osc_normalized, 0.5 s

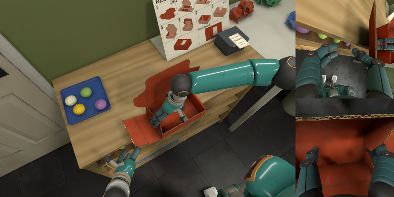R 474 110 826, 2 12 -99, -15 98 12, 126, tips 0 -75 146, 12 73 146, -12 74 147. L 397 312 811, 66 -32 -68, 16 -82 55, 35, tips 0 27 145, 12 -26 147, -12 -26 147. Base. Camera 217 269 1531, 46 -13 -88, -36 -93 -5

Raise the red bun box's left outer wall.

[0.001, -0.022, 0.043, 0.146, 0.022, -0.003, -0.86, 0.000, -0.012, -0.008, 0.000, 0.010, 0.006, 0.000, 0.000, 0.000, 0.077, -0.259, 0.354, -0.172, 0.193, -0.194, 0.43, 0.000, 0.000, 0.000, 0.000, 0.000, 0.000, 0.000, 0.000, 0.000, 0.000, 0.000, 0.000]
